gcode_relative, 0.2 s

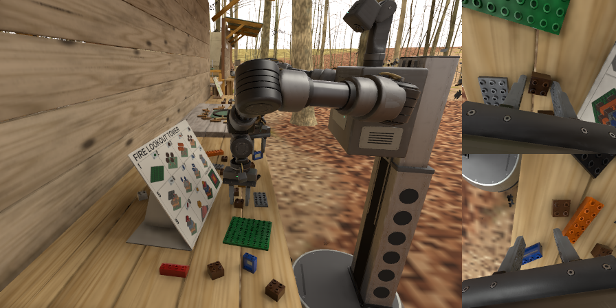R 444 -185 829, 0 0 -100, 83 56 0, 50. L 473 226 780, 0 0 -100, 100 -2 0, 43. Base. Camera 371 997 1237, 16 -93 -34, -98 -18 1

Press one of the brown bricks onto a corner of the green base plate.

T2 G91 G1 X-0.1 Y-0.1 Z-0.1 A0.0 B0.0 C0.0 S9.1
